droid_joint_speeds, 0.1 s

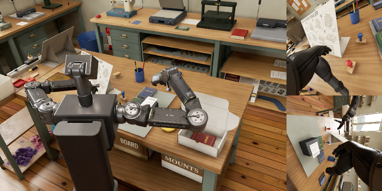R joints 118 103 -93 133 104 -62 -59, 400 -333 319, 61 -20 -76, 23 97 -6, 44, tips 12 11 105, 17 68 105, 3 67 106, -10 68 102, -23 70 92. L joints 86 46 -96 117 47 -72 94, 525 122 145, 1 -19 -98, -98 -20 2, 81, tips 13 25 95, 17 -103 96, 3 -104 96, -11 -105 93, -24 -100 76. Torso joints 774. Base. Camera -868 -400 1155, 81 11 -58, 8 -99 -7

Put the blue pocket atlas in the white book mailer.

[0.01, 0.01, 0.01, 0.02, 0.00, -0.01, 0.01, 0.46, 0.000, 0.000, 0.000, 0.000, 0.000, 0.000, 0.000, 0.000, 0.000, 0.000, 0.000, 0.000, 0.000, 0.000, 0.000, 0.00, 0.01, 0.00, 0.02, 0.00, 0.00, 0.01, 0.00, 0.000, 0.000, 0.000, 0.000, 0.000, 0.000, 0.000, 0.000, 0.000, 0.000, 0.000, 0.000, 0.000, 0.000, 0.000, 0.000, 0.144, 0.209, 0.11]
